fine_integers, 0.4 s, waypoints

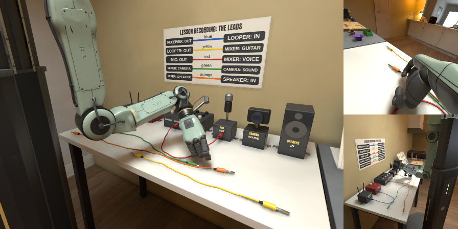R 470 9 26, 41 -12 -91, -29 -96 0, 21, tips 22 29 128, 23 84 130, 8 52 89, -14 48 80. Base. Camera 217 -553 375, 19 94 -30, 98 -20 -1
46996,901,2563,29721,-4360,6610,2071,2227,2852,12849,2261,8435,13018,801,5230,8937,-1364,4810,7964,0,0,0

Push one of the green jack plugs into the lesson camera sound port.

46764,799,1249,29732,-4327,6585,2072,2239,2820,12874,2279,8446,13052,802,5231,8948,-1365,4840,7926,-2,0,1
